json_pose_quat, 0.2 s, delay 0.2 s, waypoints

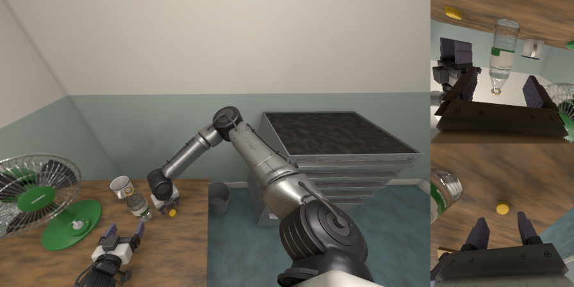R 476 -308 74, 0 0 -100, -55 -83 0, 55. L 552 -168 118, 37 -88 -31, 92 39 0, 88. Base. Camera 187 -81 684, 25 -73 -64, -95 -32 0
{"right": {"position": [0.476, -0.308, 0.074], "rotation": [0.000, 0.957, -0.289, 0.000], "gripper": 0.055}, "left": {"position": [0.552, -0.168, 0.118], "rotation": [0.491, 0.446, 0.673, -0.326], "gripper": 0.088}, "base": [0.000, 0.000, 0.000]}

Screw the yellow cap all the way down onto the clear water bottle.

{"right": {"position": [0.476, -0.308, 0.067], "rotation": [0.000, 0.957, -0.290, -0.001]}, "left": {"position": [0.554, -0.171, 0.113], "rotation": [0.491, 0.445, 0.675, -0.325]}}
